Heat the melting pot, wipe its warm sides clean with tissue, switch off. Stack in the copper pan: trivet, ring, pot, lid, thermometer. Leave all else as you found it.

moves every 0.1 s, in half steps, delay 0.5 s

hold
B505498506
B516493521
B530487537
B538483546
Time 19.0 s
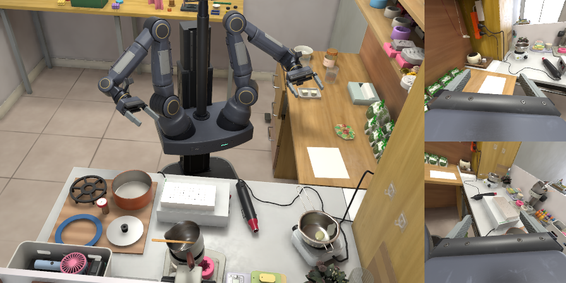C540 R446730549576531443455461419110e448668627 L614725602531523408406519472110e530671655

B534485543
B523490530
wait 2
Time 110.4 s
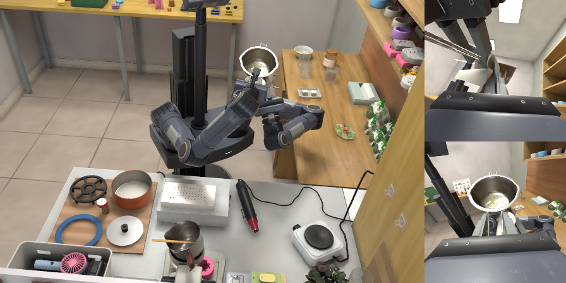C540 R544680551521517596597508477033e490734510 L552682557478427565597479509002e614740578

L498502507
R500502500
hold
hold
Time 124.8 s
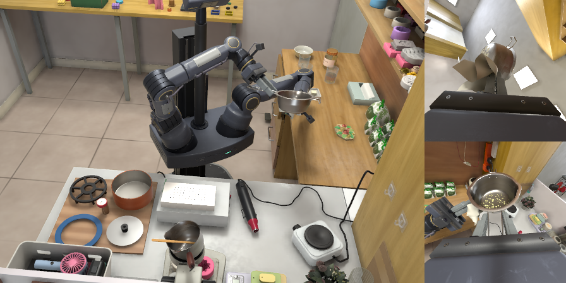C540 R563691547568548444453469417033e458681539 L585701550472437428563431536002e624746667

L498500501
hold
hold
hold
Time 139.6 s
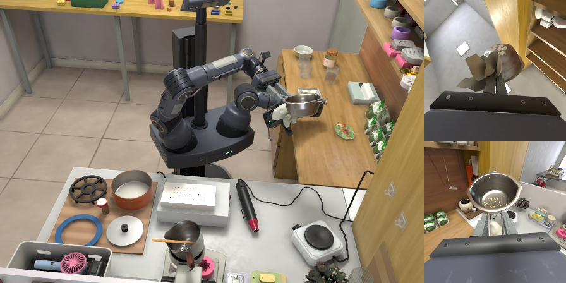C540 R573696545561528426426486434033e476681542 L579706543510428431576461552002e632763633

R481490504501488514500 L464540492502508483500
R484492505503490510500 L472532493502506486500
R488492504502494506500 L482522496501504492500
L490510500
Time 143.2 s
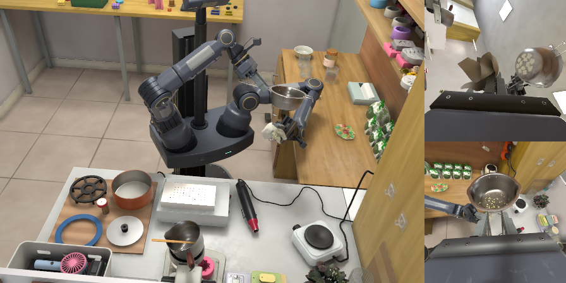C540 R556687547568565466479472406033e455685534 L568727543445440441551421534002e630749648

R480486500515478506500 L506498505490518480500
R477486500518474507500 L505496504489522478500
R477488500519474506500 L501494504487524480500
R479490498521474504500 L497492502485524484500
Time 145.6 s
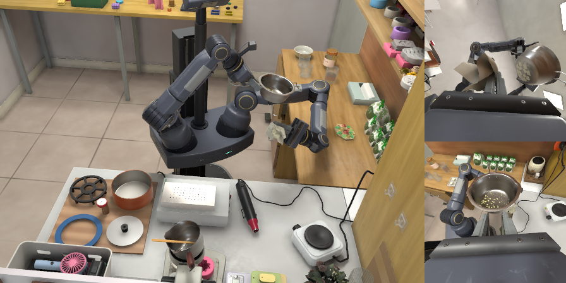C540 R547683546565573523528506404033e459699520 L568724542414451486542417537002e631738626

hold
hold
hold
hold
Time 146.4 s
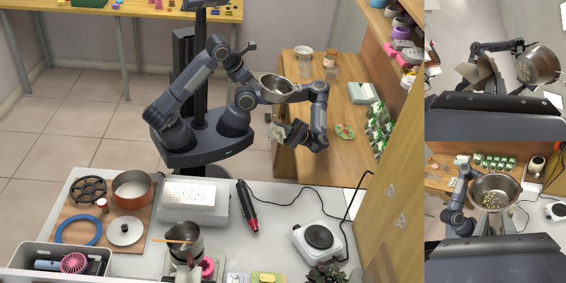C540 R547683546565573523528506404033e459699520 L568724542414451486542417537002e631738626

hold
hold
hold
hold
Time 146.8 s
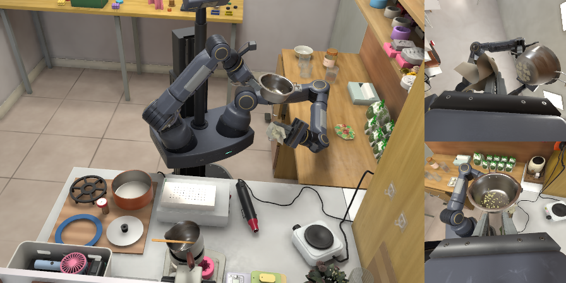C540 R547683546565573523528506404033e459699520 L568724542414451486542417537002e631738626

hold
hold
hold
hold
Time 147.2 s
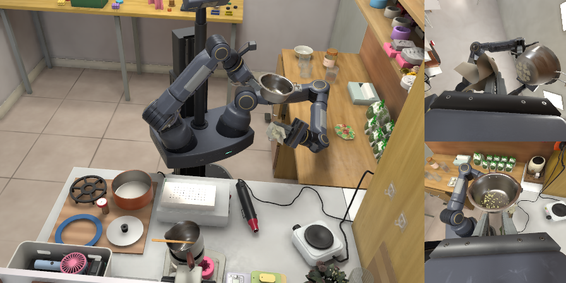C540 R547683546565573523528506404033e459699520 L568724542414451486542417537002e631738626

hold
hold
hold
hold
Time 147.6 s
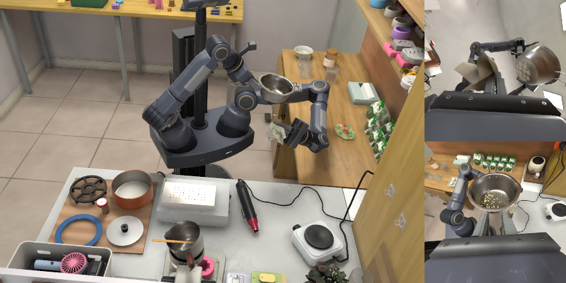C540 R547683546565573523528506404033e459699520 L568724542414451486542417537002e631738626

R497498502502496499500 L496496501496504498500e500510487
R494498502506492498500 L492494499492508499500
R492496499510486497500 L485490494490512500500
R489496498513482498500 L477488492487516500500
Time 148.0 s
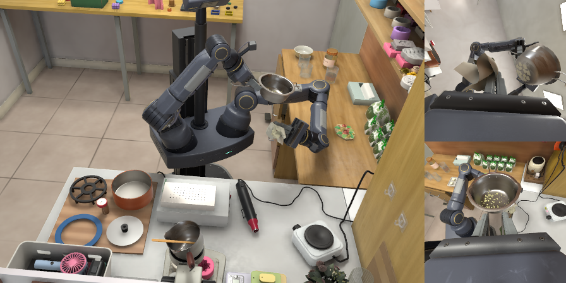C540 R547683546565573523528506404033e459699520 L568724542414451486542417537002e631738626

R487498500516478498500 L472484493483520500500
R488498501518474497500 L468480494480522503500
R490496503518474494500 L461478495479524506500
R490496503518476491500 L458476497482524509500
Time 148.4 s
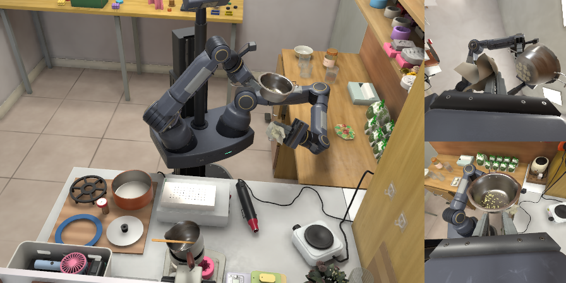C540 R546683546564572528532509406033e459700519 L567723542414450492543418538002e632740624

R488496504518476491500 L456474501484522509500
R491498504518474491500 L452472503484520512500
R493498508517476490500 L452472506485520516500e472526433
R495498506517476490500 L450470507486522518500e469524436
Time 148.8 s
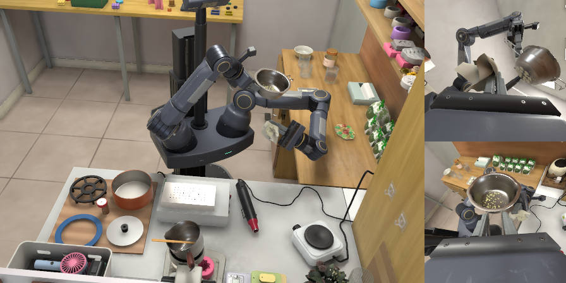C540 R544683546558566548548519415033e463706515 L561720540415449512551424542002e630742611

R495496506514478489500 L454472509489520516500e468520441
R498496507513480490500 L457474510491516514500e470512450
R498496507508486491500 L468480507492512513500e474512459
R498498504505490494500 L479486506494508509500
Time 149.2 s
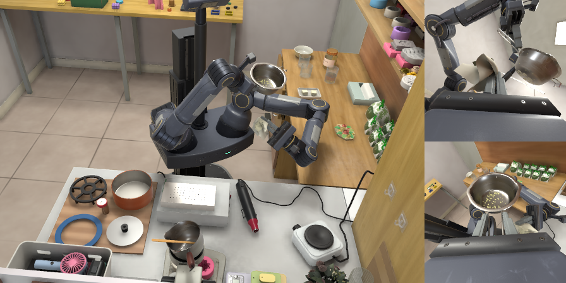C540 R543682546552554566565526428033e467713511 L551714540423445532563435541002e625745596

L491494504
hold
hold
L498498501
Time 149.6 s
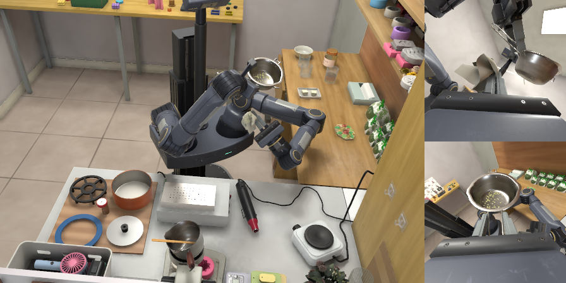C540 R542682547544543579577527442033e473720509 L542709542435440547576446536002e619749583

R500498503
hold
hold
hold
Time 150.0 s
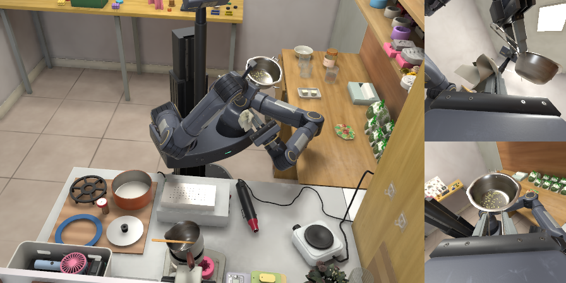C540 R542682548542542581579527445033e474722509 L540707542438439549578449535002e616750580

R497500500499504498506 L500502503498500497497
R496500498494508499500 L502506506497498492500
R491498494490514500500 L502510509494496485500
R487498490487518500500 L504514512489494478506
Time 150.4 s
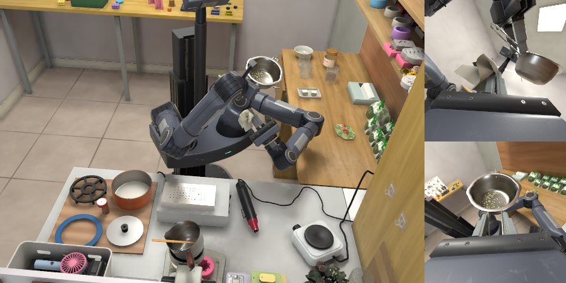C540 R542682548542542581579527445033e474722509 L540707542438439549578449535002e616750580

R484498482483524500500 L507520512485494474500
R483500480480530500506 L510524513483492470500
R483498480482532499500 L509524516483492470500
R480498480483532500500e452482509 L509526516482492469500
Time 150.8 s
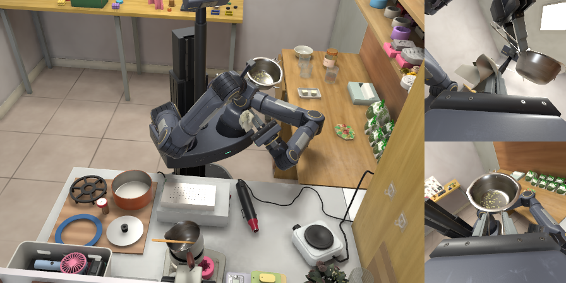C540 R542682547546544577577525441033e472721509 L540708542435442550576446537002e617749581

R479496478484532499500 L512528513482492469500
R478496477486534498500 L514530512482492469500
R478496477489534498500 L515530514480492470500
R478498477490534500500 L517530512480494470500e505470526
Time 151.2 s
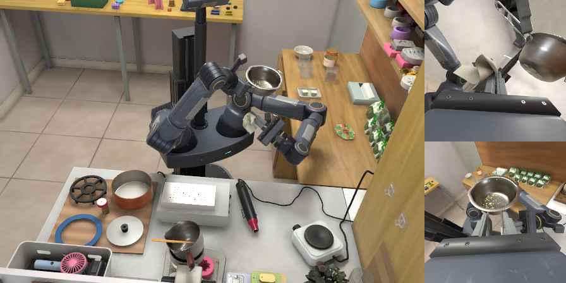C540 R538682543559554560563516424033e462716509 L542713545422463551561437547002e619741585

R476498475491536502500 L521532512480494470500
R475498474494536502500 L522534513480494470500
R472498473496536501500 L525538514480494467500
R472500473497536500500 L527538512480496467500
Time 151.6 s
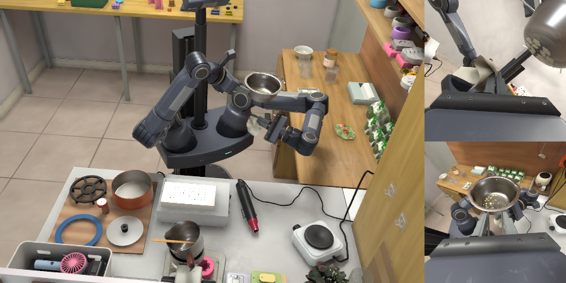C540 R534682538572559537541506409033e450712512 L545720547414489549543432560002e621733592

R472500473498536501500 L530538510482498469500
R473502470498536501500 L533538510482498469500e499478526
R470502470498538501500 L537540512480498467500e499478528
R470504473500538500500 L541538511480500467500e497476530
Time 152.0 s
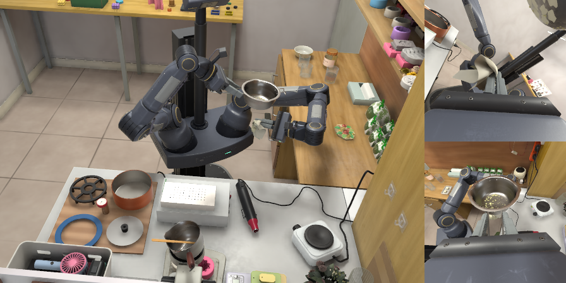C540 R529682531578562512515501401033e438708516 L550727550412516544524434572002e622725598

R468504471500536500500 L544538512483502468500
R466506468500538500500 L548538511485502466500
R466506471500536500500 L550536510485502466500
R464508469500538500500 L553534510485502466500e495478526
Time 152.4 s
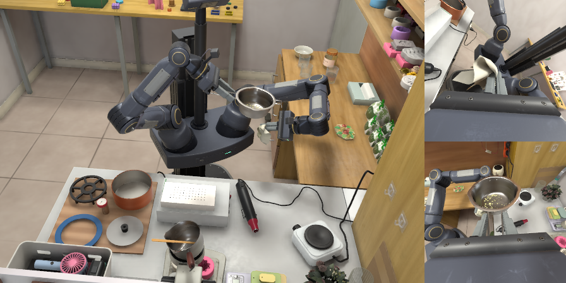C540 R522682524577562487483499401033e426704524 L559737552419546537505443582002e622717607

R462508469499538498500 L556532511486504465500e496482525
R458508471499538498500 L558530511486506465500
R457510473499536498500 L560528510486506465500
R455510474499536498500 L563524510486506465500
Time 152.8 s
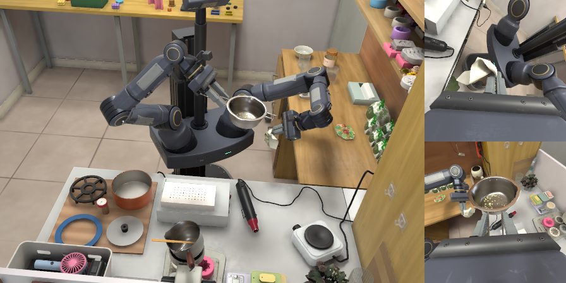C540 R516684518571563468460500409033e420702529 L568745554432566532495452588002e621713611

R451510472499538498500 L564522509489508466500e490482523
R451510472500536500500 L564520509489508466500e493486520
R455510477500532500500 L564516509489508466500e492484523
R458508481499528498500 L567514509488510464500e489480526
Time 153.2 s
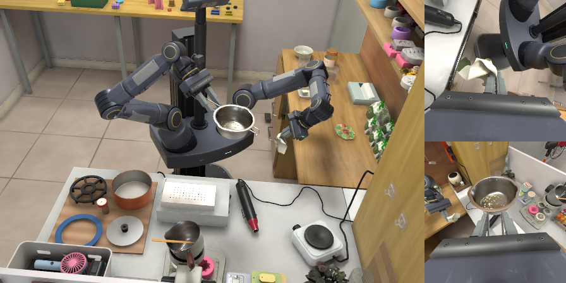C540 R508686511560562449435500424033e414700535 L580752556452584526487464592002e620708617

R470504487497520500500 L567514509489510466500e488482524
R482502493498512501500 L570512510490510467500e488484524
R492502499500506500500 L570512510492512466500e489486526
L570510510491512464500e488486527
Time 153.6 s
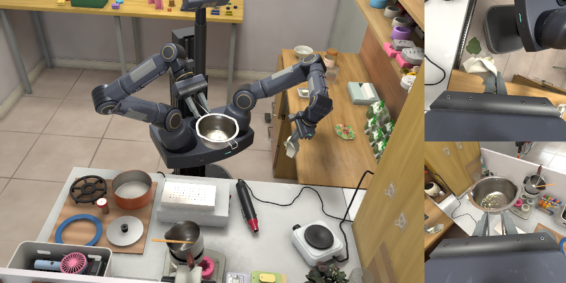C540 R496689504542562434415500447033e408698542 L596757558480596520485477596002e617703624

R498498501 L572508509489512466500e489486528
L573508507490512467500e489488528
L569512508492510469500e492492523
L564514509494510469500e494496522
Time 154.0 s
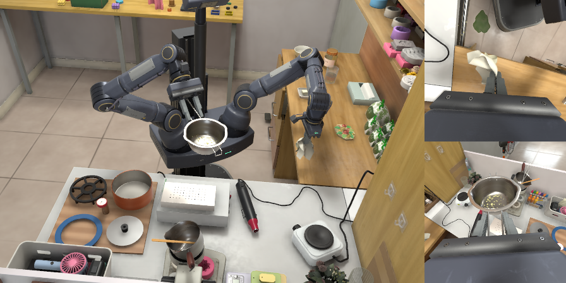C540 R492690502535562429410500456033e407698544 L610760559503599514488487598002e615700629

L553522507494510475500
L539532505495508484500
L522542503497504490500
L508550501
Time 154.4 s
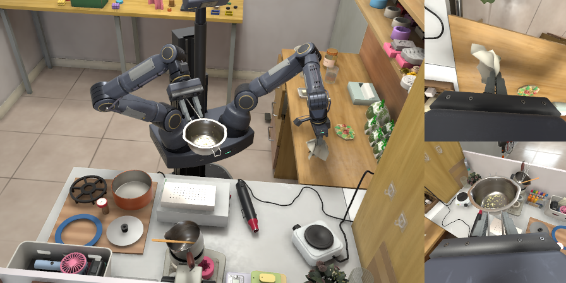C540 R492690502535562429410500456033e407698544 L628763561532595505495496600002e613697636

L501552502e521526492
L500554503e523530490
L498548501499500498500e520526490
L498542501e516522491
